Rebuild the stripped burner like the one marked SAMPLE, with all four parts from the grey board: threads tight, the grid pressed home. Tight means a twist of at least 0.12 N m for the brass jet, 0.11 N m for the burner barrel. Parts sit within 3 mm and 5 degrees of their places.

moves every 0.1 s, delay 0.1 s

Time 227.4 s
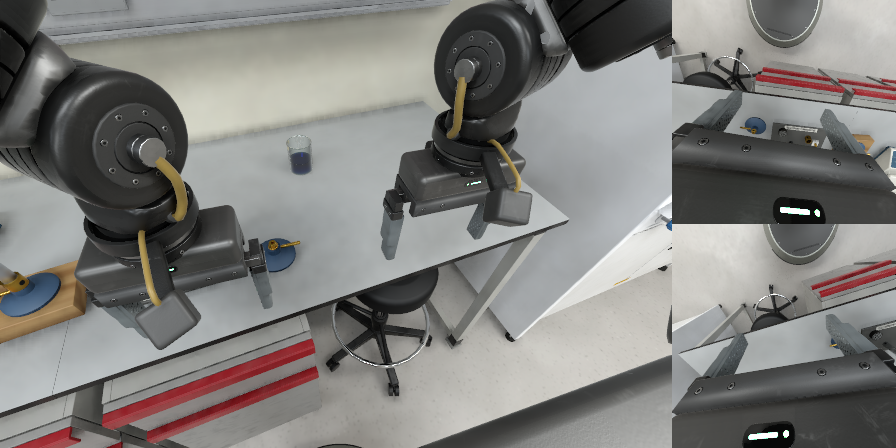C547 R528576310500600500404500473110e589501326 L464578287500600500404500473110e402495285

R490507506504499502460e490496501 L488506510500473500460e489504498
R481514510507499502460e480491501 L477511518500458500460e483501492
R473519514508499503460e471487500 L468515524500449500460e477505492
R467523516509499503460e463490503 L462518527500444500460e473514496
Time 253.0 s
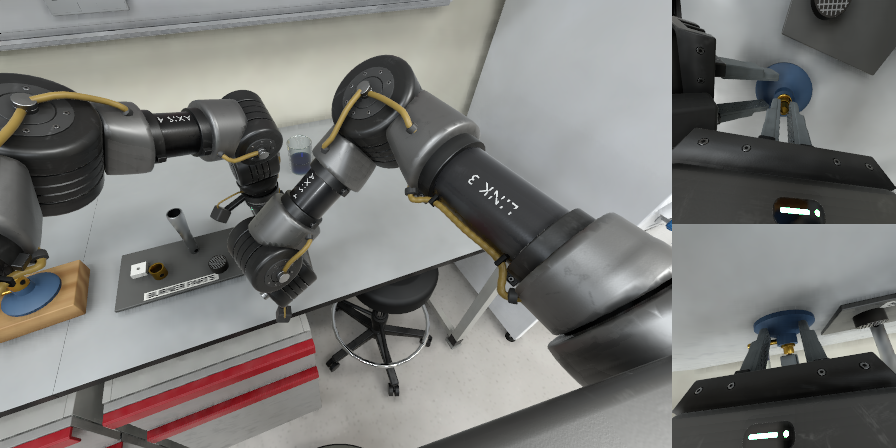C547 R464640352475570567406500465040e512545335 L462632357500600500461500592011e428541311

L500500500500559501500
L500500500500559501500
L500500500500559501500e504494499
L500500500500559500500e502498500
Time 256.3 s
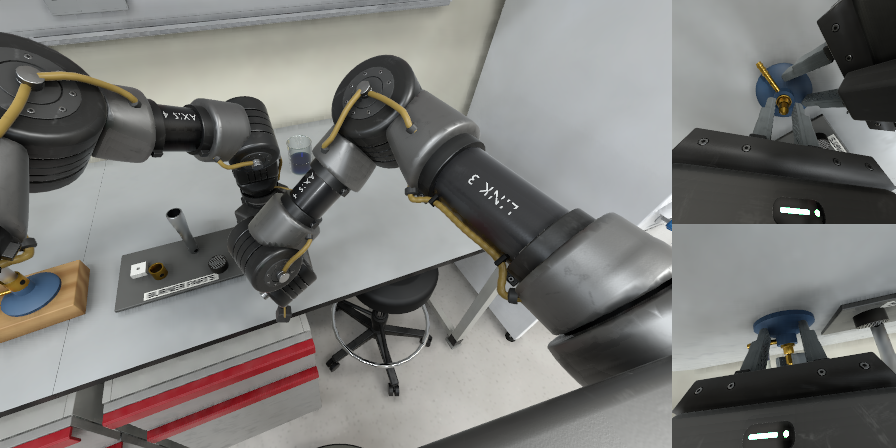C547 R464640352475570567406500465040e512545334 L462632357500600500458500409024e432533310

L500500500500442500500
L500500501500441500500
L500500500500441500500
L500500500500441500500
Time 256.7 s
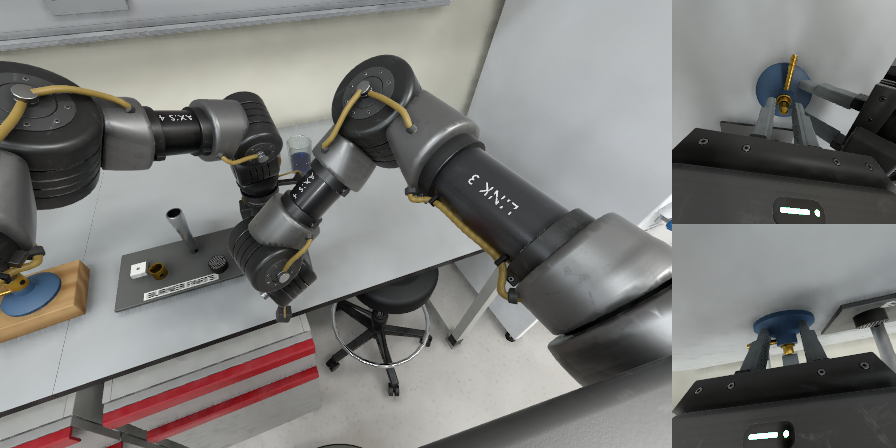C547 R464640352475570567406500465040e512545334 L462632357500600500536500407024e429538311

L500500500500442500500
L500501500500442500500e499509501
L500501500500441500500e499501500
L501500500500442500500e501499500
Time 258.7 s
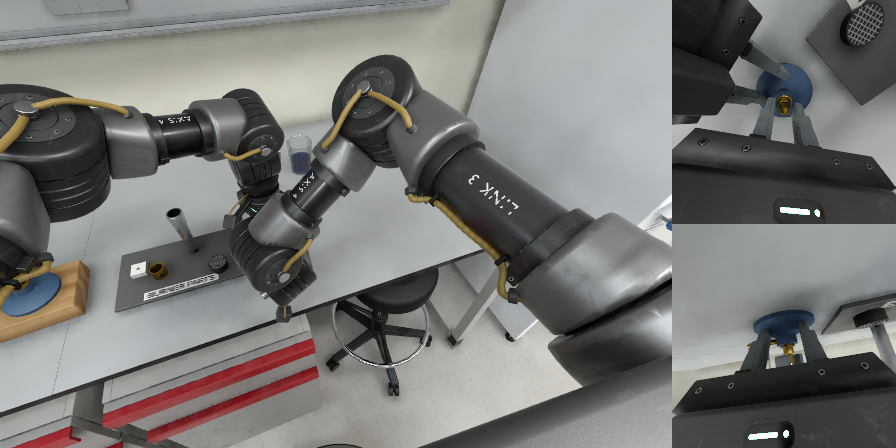C547 R464640352475570567406500465040e512545334 L463632357500600500423500564024e427543311

L500500501500500500476
hold
hold
hold
hold
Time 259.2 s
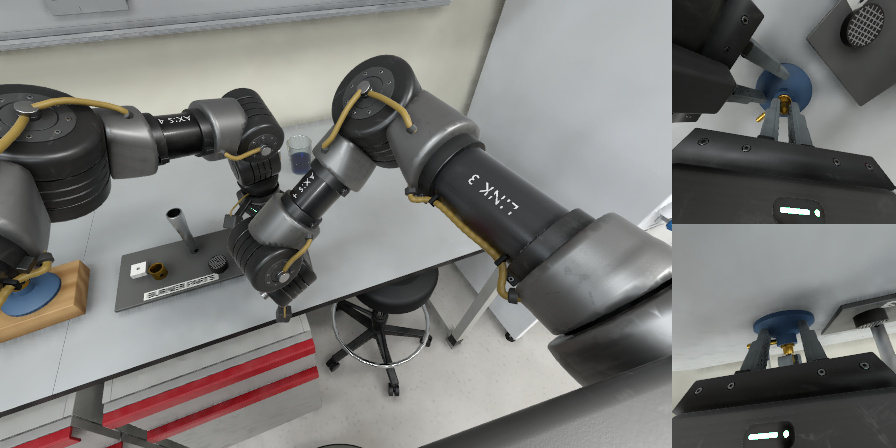C547 R464640352475570567406500465040e512545334 L462632357500600500423500563012e427543311

hold
L500500500500503500500
L500500500500517500500
L500500500500533500500
L500500500500547500500e504488499
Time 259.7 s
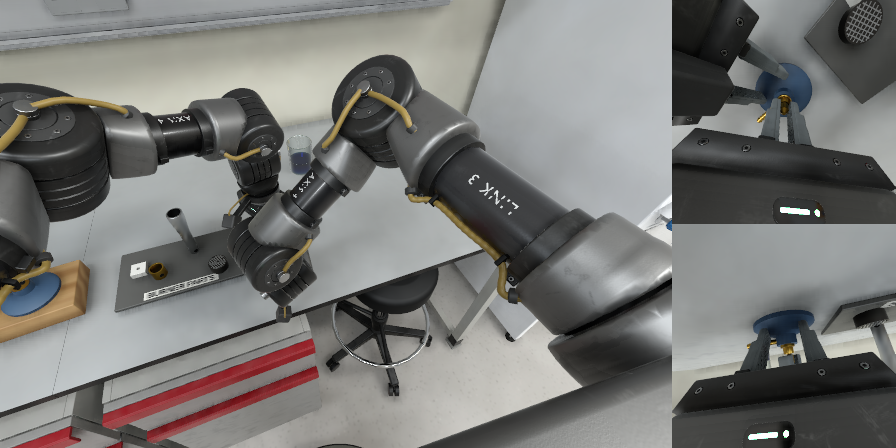C547 R464640352475570567406500465040e512545334 L463632357500600500428500570011e427543311

L500500500499555500500
L500500500500558500500
L500500500500560500500
L500500500500559500500e504492499
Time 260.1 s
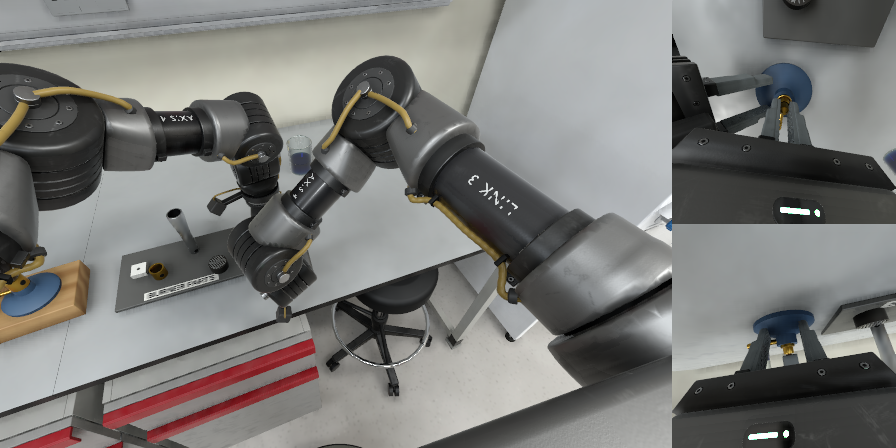C547 R464640352475570567406500465040e512545335 L462632357500600500490500600011e429538311

L500500500500558501500e503496499
L500500499500559501500e501500500
L500500499500559500500e500500500
L500500500500559500500e500499500
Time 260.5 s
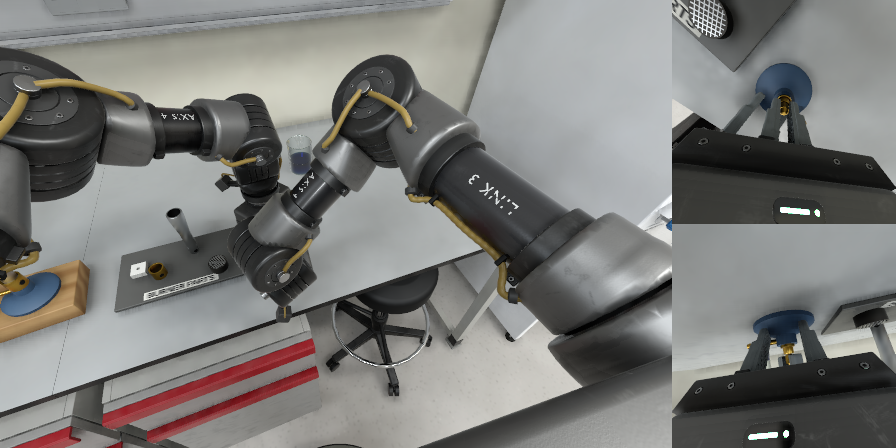C547 R464640352475570567406500465040e512545334 L462632357500600500565500576011e430536310

L500500500500559500500e501499500
L500500500500559500500e501499500
L500500500500559500500e500500500
L500500500500558500500e498502500
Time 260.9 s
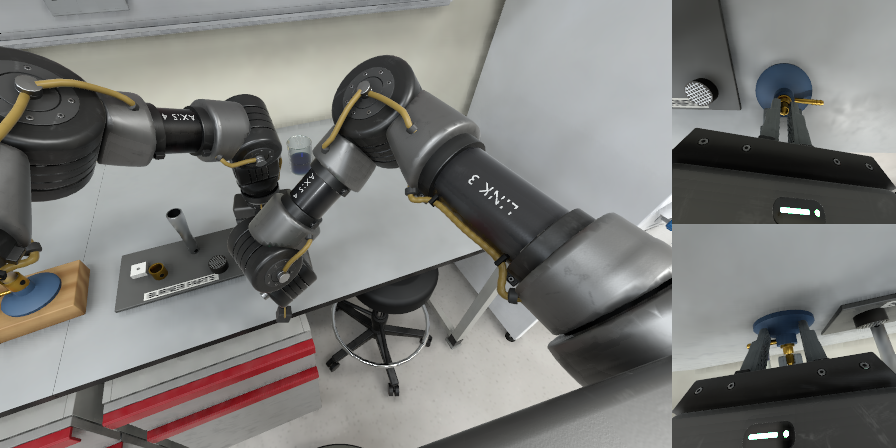C547 R464640352475570567406500465040e512545334 L463632357500600500600500505011e430536310

L500500500500558500500e499501500
L500500500500559501500e501500500
L500500500500559501500e500500500
L500500500500559500500e499500500
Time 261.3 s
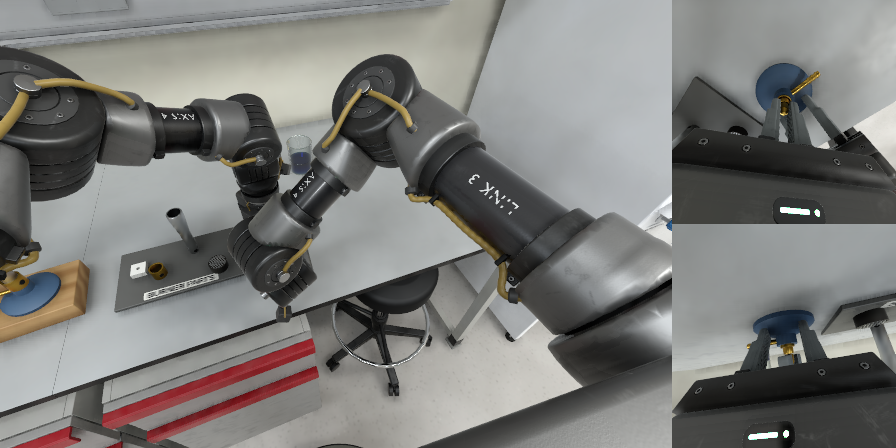C547 R464640352475570567406500465040e512545334 L463632357500600500573500432011e430536310

L500500500500558500500e500499500
L500500500500559500500e501499500
L500500500500559500500e500500500
L500500500500560500500
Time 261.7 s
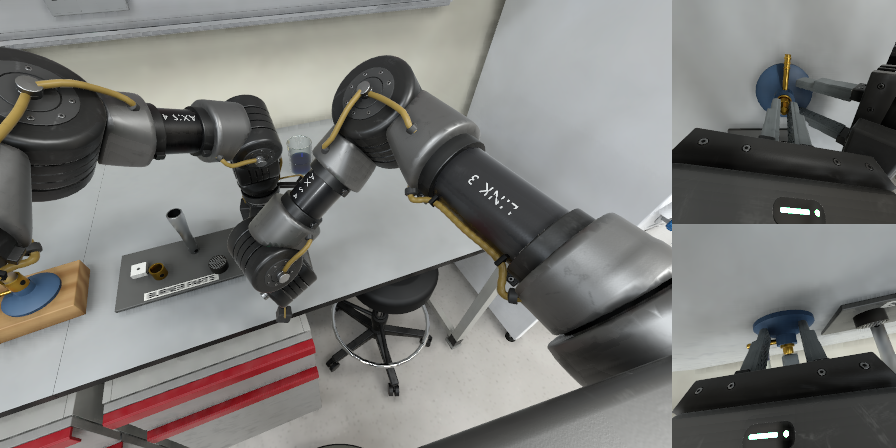C547 R464640352475570567406500465040e512545334 L463632357500600500502500400011e430536310

L500500500500557500500
L500500500500547501500
L500500500500535501500
L500500500500520500500
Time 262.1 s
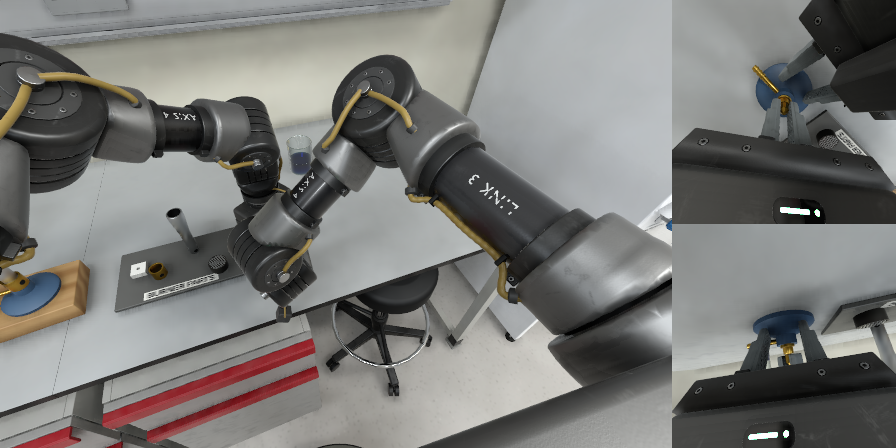C547 R464640352475570567406500465040e512545334 L463632357500600500433500426011e432533310

L500500500500508500513
hold
hold
L499500500
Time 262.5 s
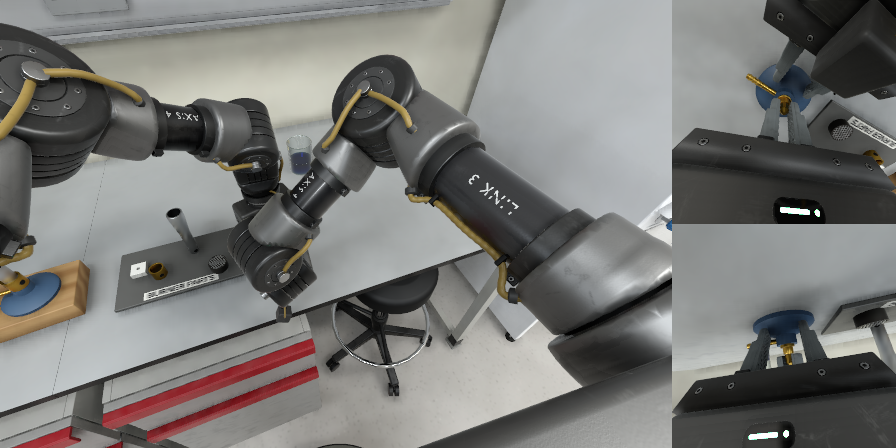C547 R464640352475570567406500465040e512545334 L463632357500600500420500439020e433531309

hold
hold
hold
L500500500500483500500
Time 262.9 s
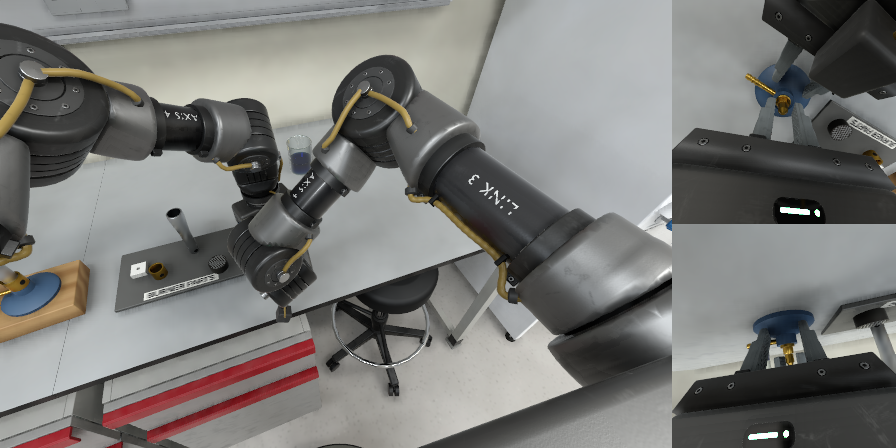C547 R464640352475570567406500465040e512545334 L462632357500600500421500439024e433531309

L500500500500466500500
L500501501500451500500
L500501501500445500500
L500500501500442500500
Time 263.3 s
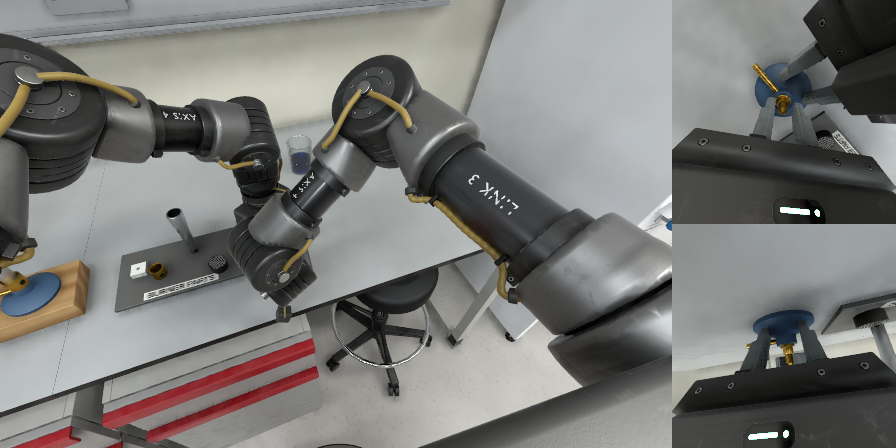C547 R464640352475570567406500465040e512545335 L462632357500600500450500414024e431534310

L500500500500442500500
L500500500500441500500
L500501500500441500500
L500501500500442500500
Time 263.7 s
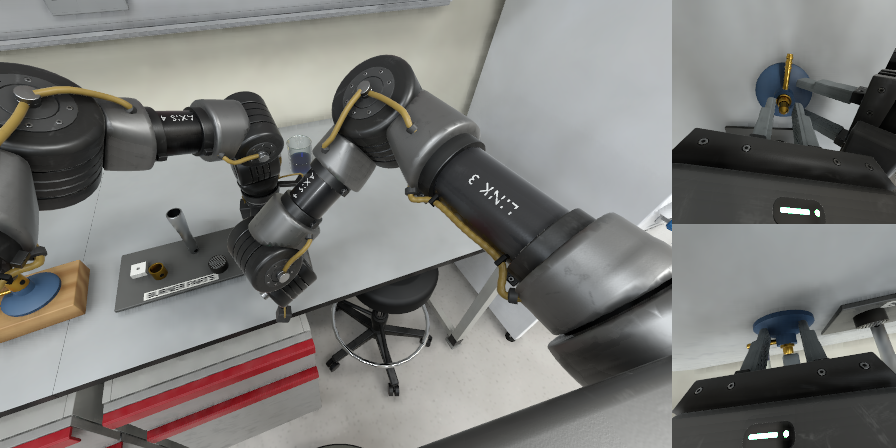C547 R464640352475570567406500465040e512545334 L462632357500600500527500404024e429539311

L500500500500441500500e497510501
L500500501500441500500e498502500
L500500501500442500500e499500500
L500500500500441500500e500500500
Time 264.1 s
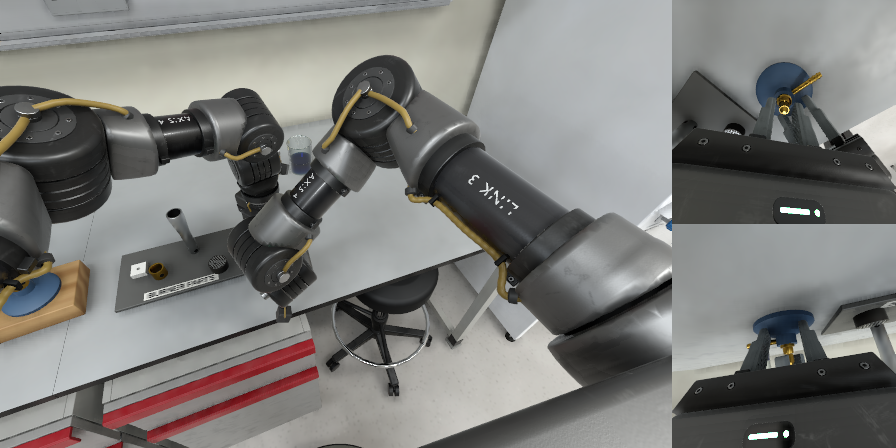C547 R464640352475570567406500465040e512545334 L462632357500600500588500453024e427543311

L500500500500441500500e500500500
L500501500500441500500e501499500
L500500501500441500500e500500500
L500500500500441500500e500500500
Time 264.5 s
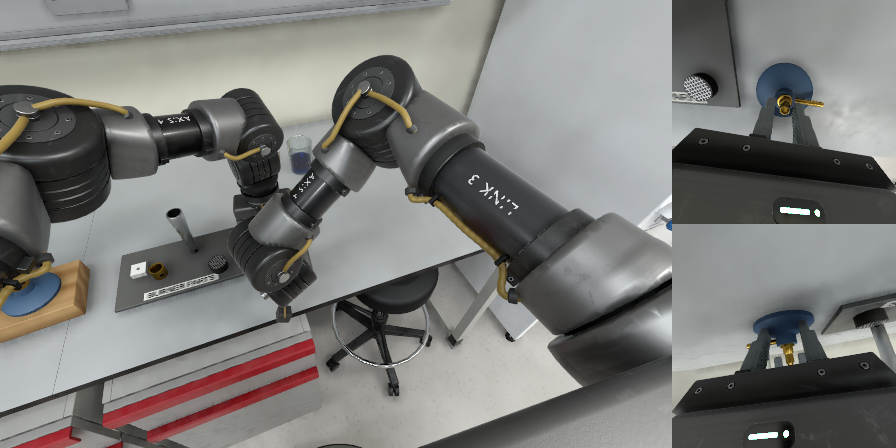C547 R464640352475570567406500465040e512545334 L462632357500600500595500531024e427543311

L500500500500441500500e500500500
L500500501500441500500e500500500
L500500501500442500500e500500500
L500501500500441500500e500501500
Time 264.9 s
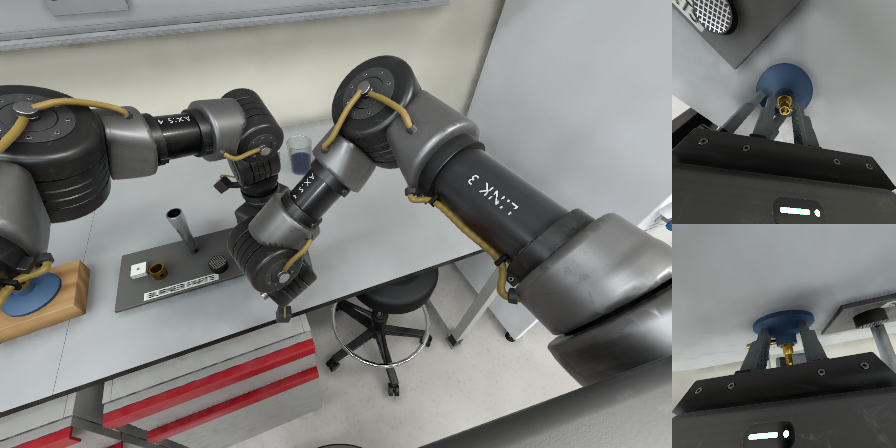C547 R464640352475570567406500465040e512545335 L462632357500600500544500590024e427543311

L500501500500441500500e499501500
L500500500500441500500e499500500
L500500501500443500500e501498500
L500500501500452500500
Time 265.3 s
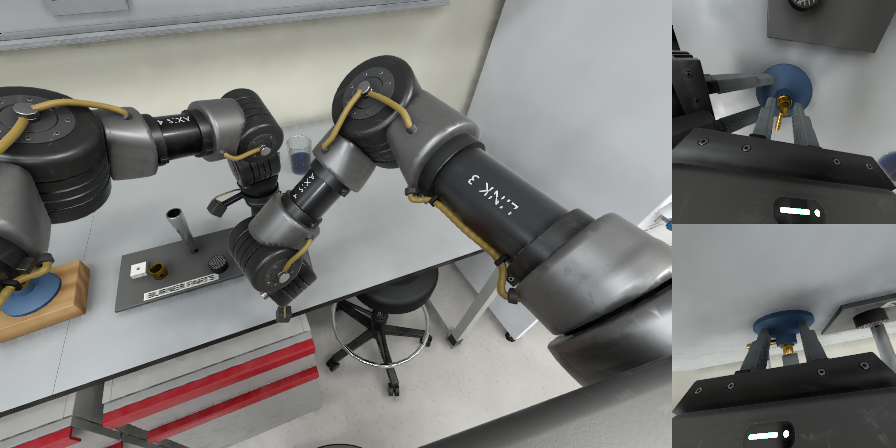C547 R464640352475570567406500465040e512545335 L462632357500600500466500594024e427544311

L500500500500464500500
L500501500500480500500e499502500
hold
L500500501
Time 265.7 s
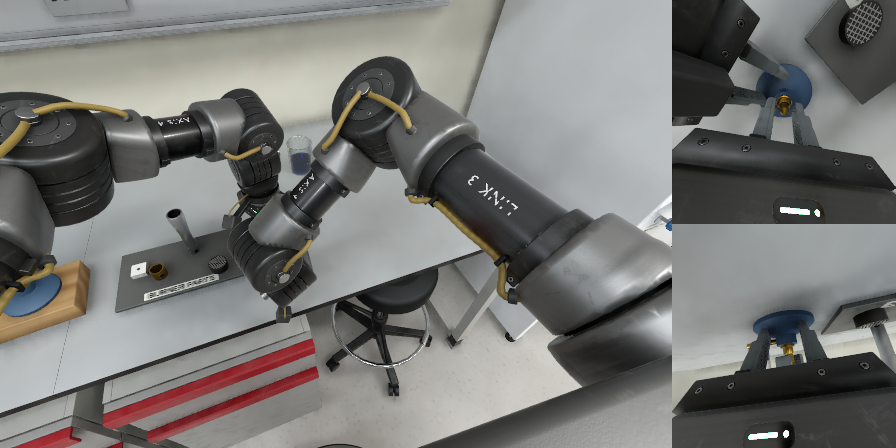C547 R464640352475570567406500465040e512545334 L462632357500600500424500564024e427545311

L500499500500500500476
hold
hold
hold
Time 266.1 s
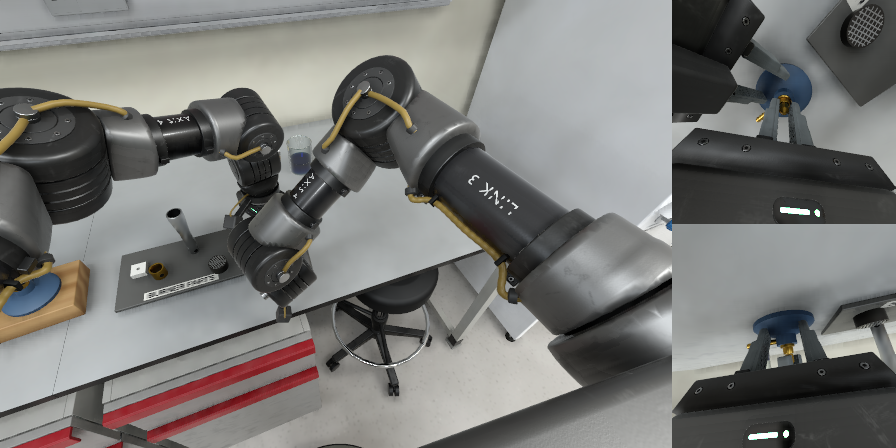C547 R464640352475570567406500465040e512545335 L462632357500600500423500563012e427544311

L500501500500503500500
L500501500500517500500
L500501500500534500500
L500501500500548500500
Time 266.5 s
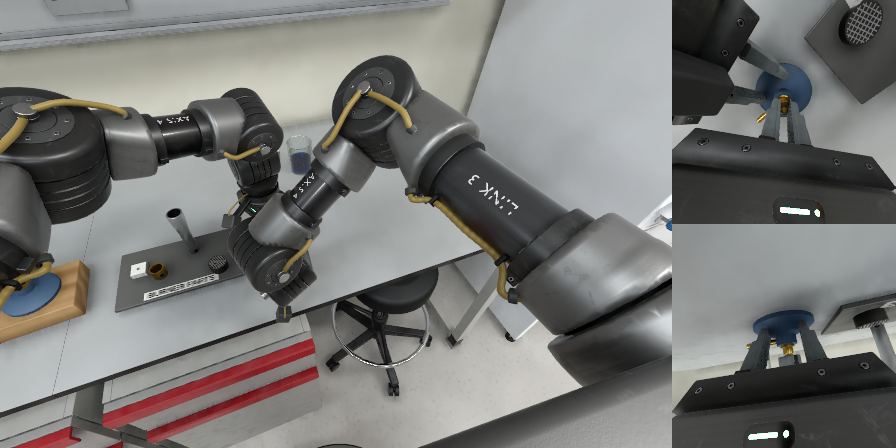C547 R464640352475570567406500465040e512545335 L462632357500600500428500569011e427544311

L500501500500555500500
L500501500500559501500e507484498
L500501500500559501500
L500501500500558501500
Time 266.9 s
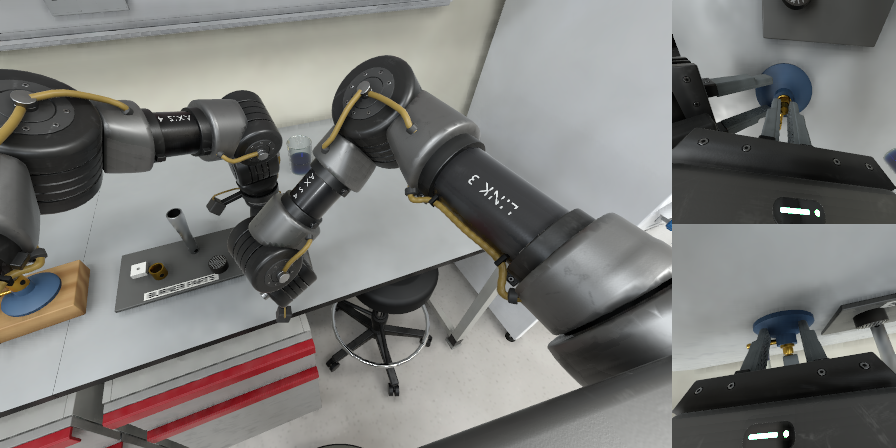C547 R464640352475570567406500465040e512545335 L462632357501600500491500600011e428539311

L500501500500559500500e503493499
L500501500500559500500e501499500
L500501499500559500500e498501500
L500501499500559500500e497502500
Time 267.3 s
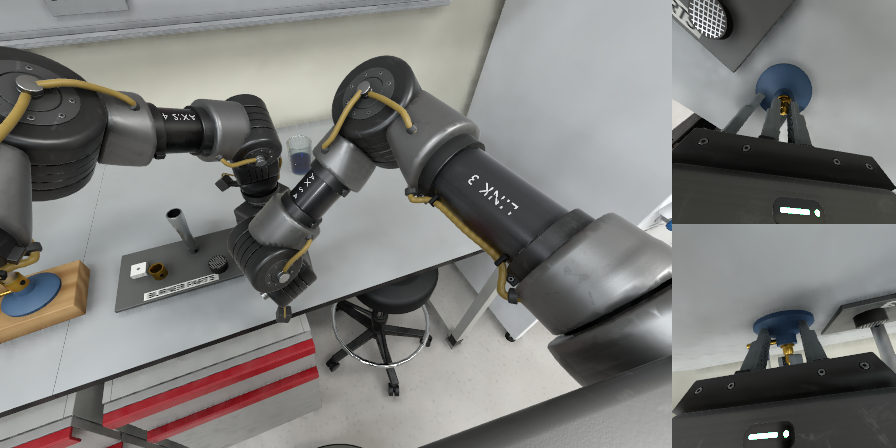C547 R464640352475570567406500465040e512545334 L462632357500600500565500576011e430536310

L500501499500559500500e498501500
R500503501 L500501499500558500500e500500500
R500504501 L499501499500559500500e500499500
L499501499500559501500e499501500
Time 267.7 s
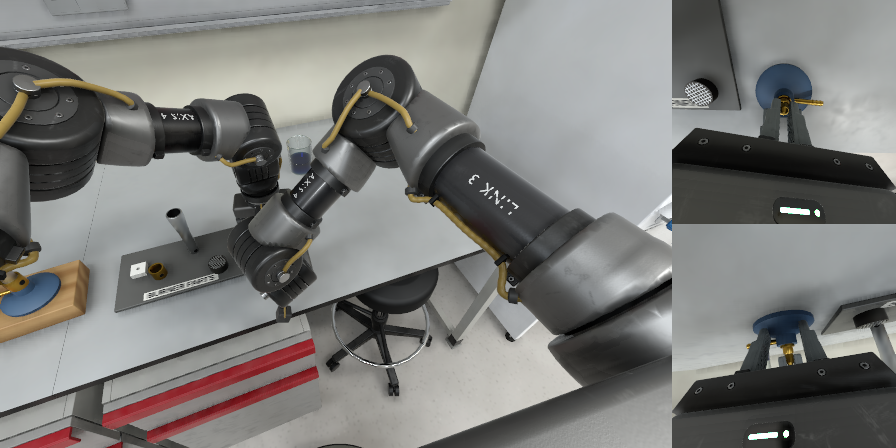C547 R464640352475570567406500465040e512545334 L463632357500600500600500505011e430536310

L499501499499558501500e500501500
L499501499499558501500e501500500
L499501499499559500500e500500500
L499501499499559500500e499501500
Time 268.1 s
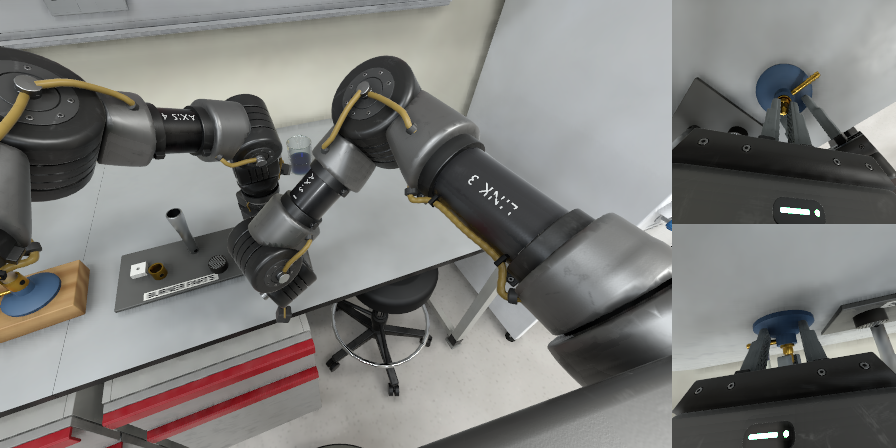C547 R464640352475570567406500465040e512545334 L463632357500600500573500432011e430536310

L499501500499559501500e500502500
R500504502499500499500 L499501500500558501500e500501500
L499501500500558500500
L499501500500559500500
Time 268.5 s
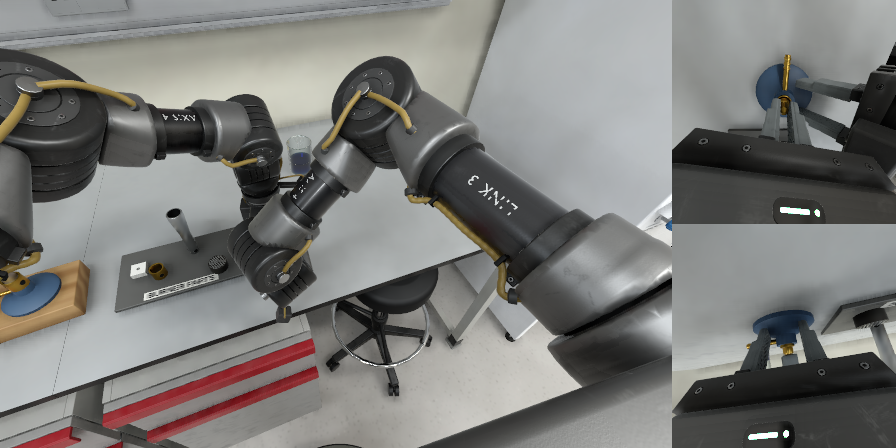C547 R464640352475570567406500465040e512545335 L463632357500600500502500400011e430536310

L499501500500558501500e506489498
L499501500500549501500
L499501500499537500500
L499501500499520500500
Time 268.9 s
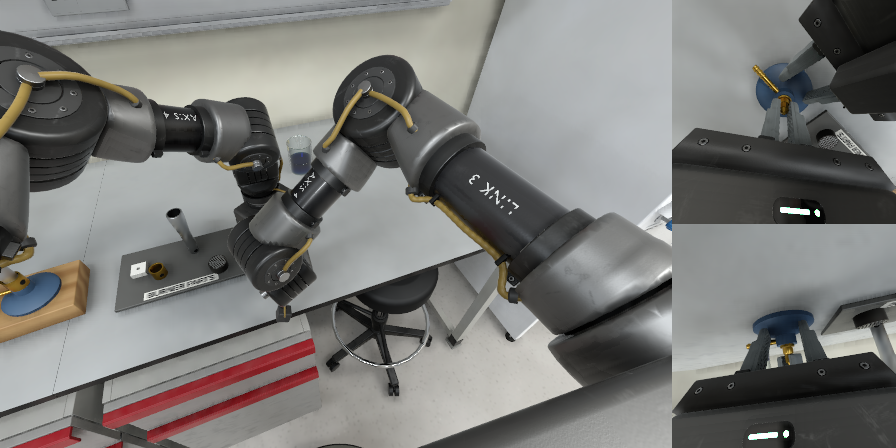C547 R464640352475570566406500465040e512545335 L463632357500600501433501426012e432532310

L499501500500508500512
hold
hold
hold
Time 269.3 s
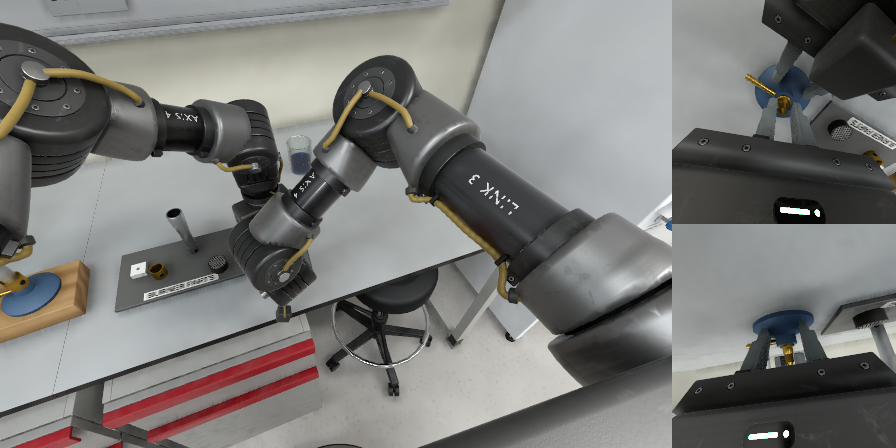C547 R464640352475570566407500465040e512545335 L462632357500600500420500439024e432531310

hold
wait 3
L499501503
hold
hold
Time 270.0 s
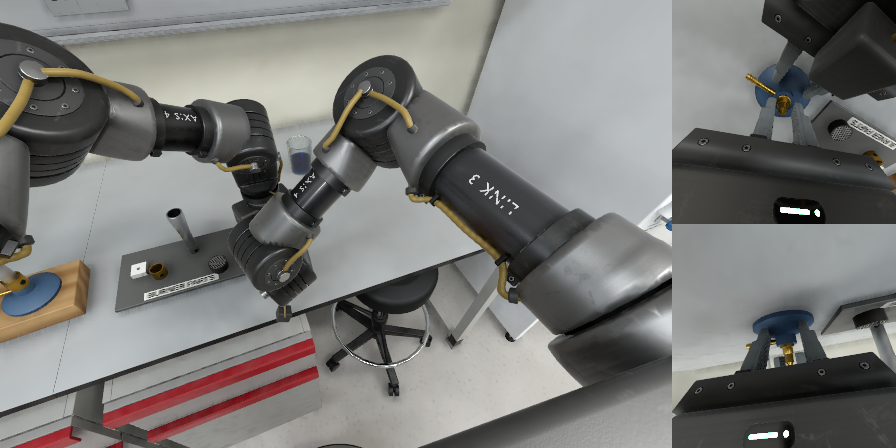C547 R464640352475570566407500464040e513545335 L462632358500600501421501439024e433531310

hold
L500500501499487500500
L500500501499474500500
L500501501500462500500
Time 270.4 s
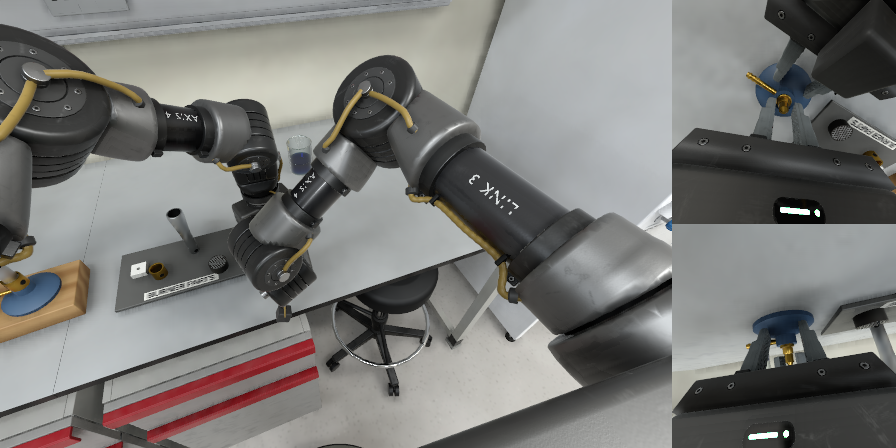C547 R464640352475570566407500464040e513545335 L462632358500600500424500435024e433532310

L500501502500459500500
L500500501500464500500
L500500501500473500500
L499501501500485500500
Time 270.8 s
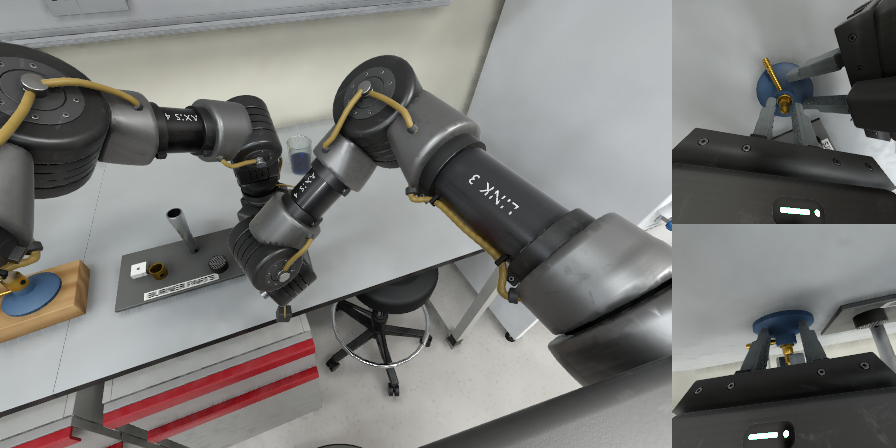C547 R464640352475570566407500464040e513545335 L463632358500600500465500406024e431535310

hold
L499501501
L500500501500500500476
hold
